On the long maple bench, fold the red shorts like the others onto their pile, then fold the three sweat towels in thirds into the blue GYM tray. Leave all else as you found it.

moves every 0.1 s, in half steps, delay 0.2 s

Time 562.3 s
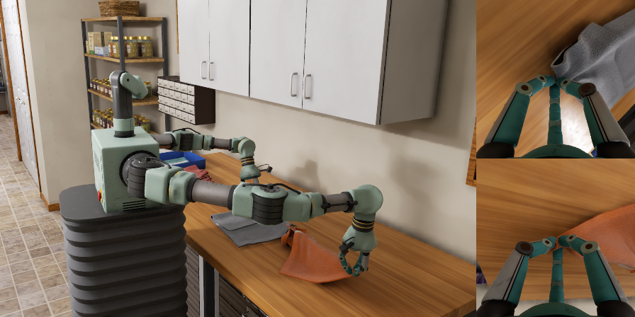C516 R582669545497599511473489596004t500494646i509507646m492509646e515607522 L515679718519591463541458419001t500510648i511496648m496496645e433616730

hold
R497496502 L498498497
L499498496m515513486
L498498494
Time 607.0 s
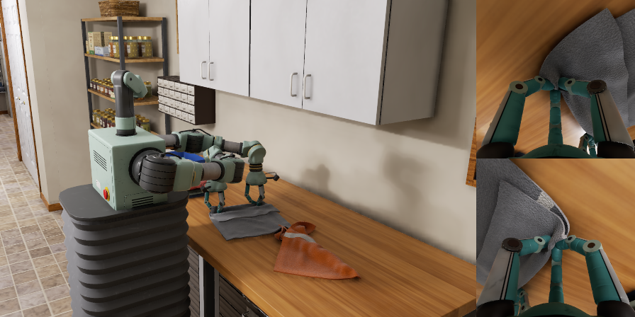C516 R474686699506599490451512587004t500485643i506504640m495506639e488620637 L518686720505599489543488410005t500512642i508495641m492494641e445614717

R502500489493500497500t500515493m512491492 L500498490495498496500t500487493m515510490
R501500492495500496500i485491490 L500500490496498498500t500486493
R501500492495500496500 L500500490494500499500i484510489m516510489
R503502491495500496500t500516492m513490491 L500500490494500499500
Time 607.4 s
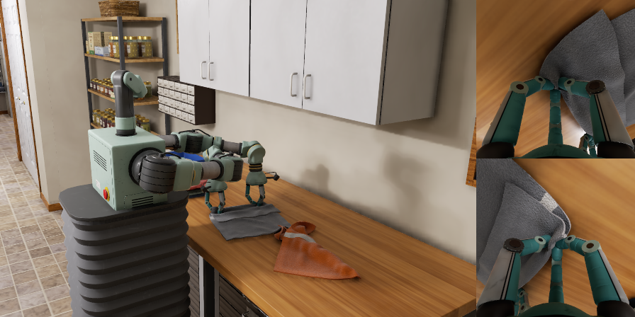C516 R475686698508599486452516586004t500485644i506504641m495506640e487619638 L518686719507599486543484411005t500512643i508495641m492494642e445615717

Ri484490489 L500500493496500498500t500485492
hold
Li483510489
Rt500516491
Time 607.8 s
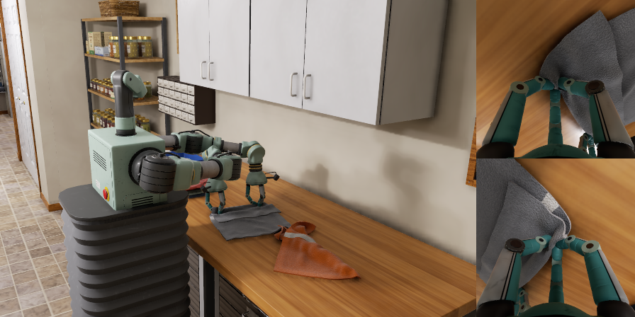C516 R475686697510598484452519586003t500486644i506504641m495506641e486618639 L519686718508598483543481412004t500512644i508495642m492494642e445615717

R499500496
L498500494m517511488
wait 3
R500490490498502501500 L500488490t500484491
R504476485497504500500 L501474484497502500500
R508460477497504500500 L503458476496502498500
R508448470496506498500t500517491m513489490 L503444469496502498500i483511488
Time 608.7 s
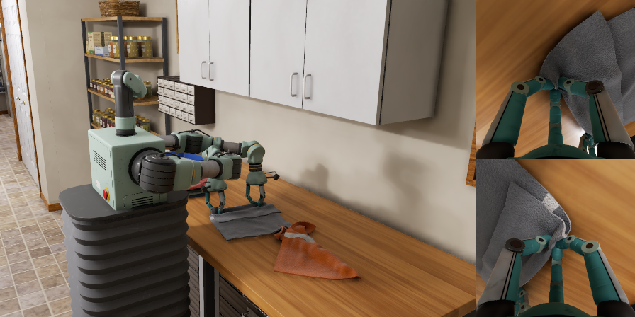C516 R475685697510598483452520586003t500486644i506504641m495506641e486618638 L519685718508598483543481412004t500512644i507495642m492494642e445615718

R509442467494506499500 L504438463496502498500
R509442464494506499500 L507438461496504498500
R511444463500506500500m514489490 L509442460500504500500
R511446460504506502500i483490488 L511446456504502502500
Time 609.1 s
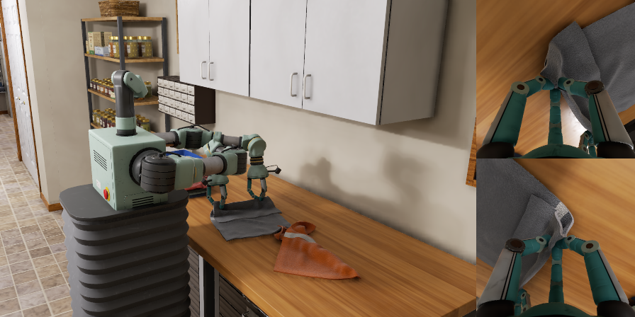C516 R478676692510597480456523587003t500486645i506504642m495505641e491612636 L520676712509597480541478411004t500512644i507495642m492495643e444610719

R515448458508506504500 L513448452508502504500
R515450455512508506500t500518490m514489489 L515450448511504505500
R516454453512508506500i482489488 L517450447513504505500
R516456450513506505500 L516454443513504505500
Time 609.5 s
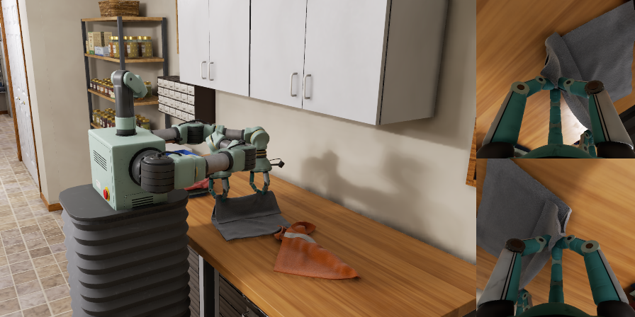C516 R480666685508598483459519589003t500485645i506504642m496505641e499606630 L523666705508598482539481410004t500512644i507495642m492495643e447604717

R516460450517504507500 L516460443517502507500
R515466448521504510500 L518466441521502510500
R517472444525502512500e553534415 L518470439528500512500
R519476443528500512500i482489487 L519474436530500511500
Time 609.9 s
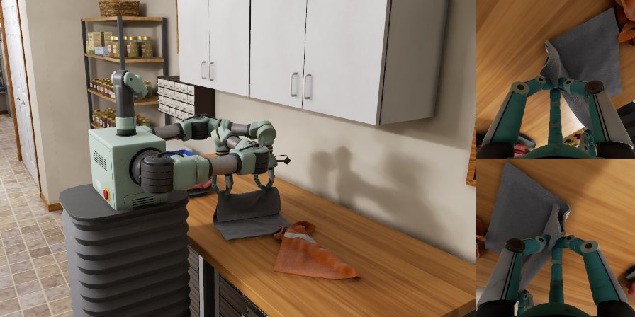C516 R483660678504600491461510592003t500485645i506504642m496505642e510605619 L526659696504599490538489408004t500512644i507495642m492495643e453597709

R516480450527500511500 L516480443527500511500
R511484460520500508500 L511486456520500508500
R504490478 L503492476512500504500m518511487
hold
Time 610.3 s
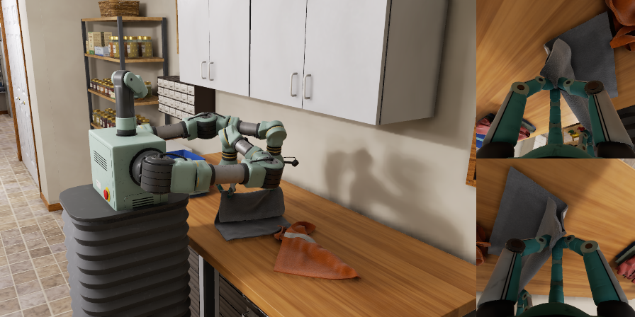C516 R487655667496599510462489592003t500486645i506504643m496506642e519611602 L531654685496599509538510408004t500511644i507494642m492494643e462591693

hold
Li482512487
hold
R499498498
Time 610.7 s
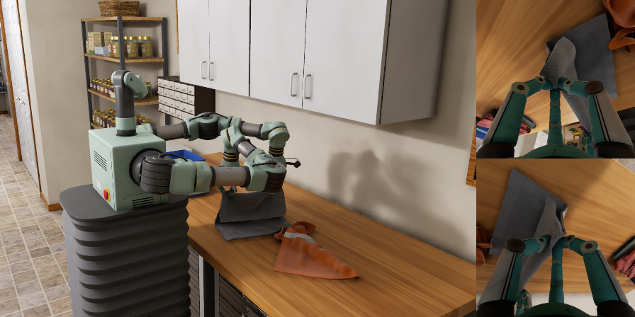C516 R487654665494599513462486591003t500486645i506504643m496506642e521613598 L531654683495599513538514408004t500511644i507494643m492494643e464591687

Lt500484491
hold
L493498500
hold
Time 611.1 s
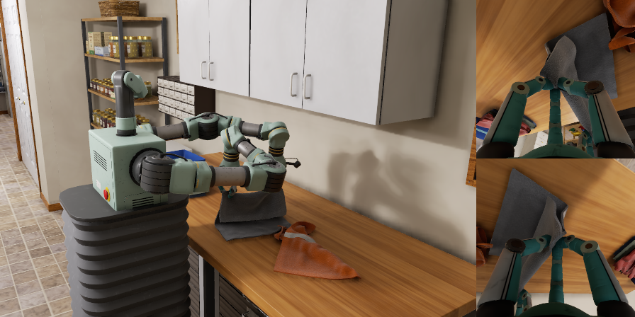C516 R487654666494599513462486592003t500486645i506504643m496506642e521613598 L531654683495599513538514408004t500511644i507494643m492494643e464591687

L493498500
hold
L494498499
hold
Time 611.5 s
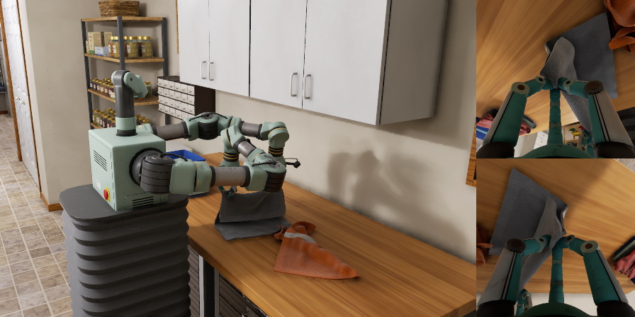C516 R487654666494599513462486592003t500486645i506504643m496506642e521613598 L531654683495599513538514408004t500511644i507494643m492494643e464591688

hold
R496498501 L494498502
R492498506 L490498507 B500498498
R489498512 L486498515500498500500 B500496496
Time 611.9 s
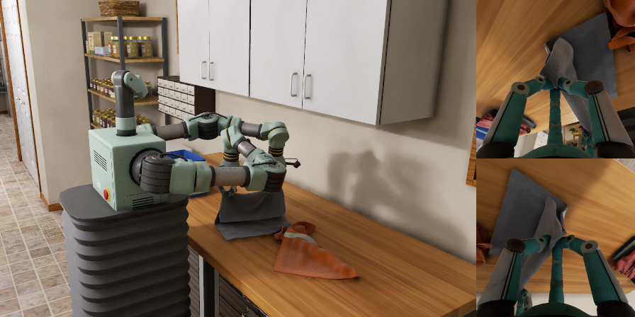C516 R487654666494599513462486592003t500486645i506504643m496506642e521613598 L531654683495599513538514408004t500511644i507494643m492494643e464591688

R485498517500498500500 L480496521500496500500 B500494494
R483498521501496502500 L477496526500496500500 B500493492
R478498528 L472496534500496500500 B500491490
R474496533500494500500 L470498541500496500500 B500489489
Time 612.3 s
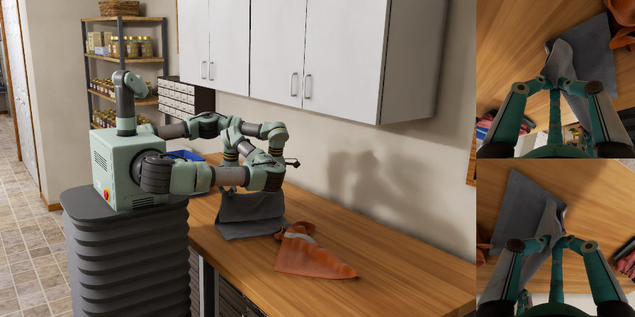C516 R487654666494599512463486592003t500486645i506504643m496506642e521613598 L531654683495599513538514408004t500511644i507494643m492494643e464590689

R470496538502494499500 L465498548500494500500 B500488487
R468496542502494499500 L463498552500492500500e477508550 B500487486
R464498547502494499500 L458496556500492500500 B501486484
R462498551500492500500 L456498560500492500500 B501485484
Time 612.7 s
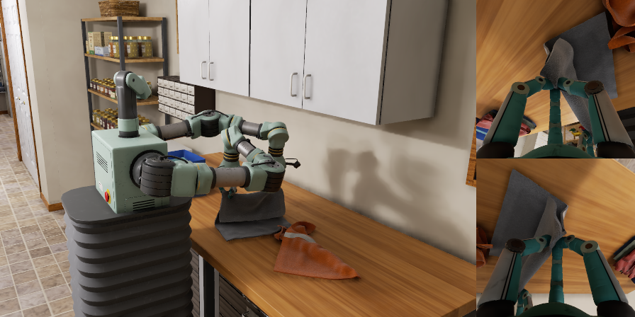C516 R487654665494599513463486592003t500486645i506504643m496506642e520612597 L531654683495599513537514408004t500511644i507494643m492494643e465589692

R462498551500492500500 L456498562501492502500 B500484483
R461498552500492500500 L455498565501492502500 B500484483
R459496550502492499500 L454494564500492500500 B500484482
R461496552502492499500 L454496564500492500500 B500484482
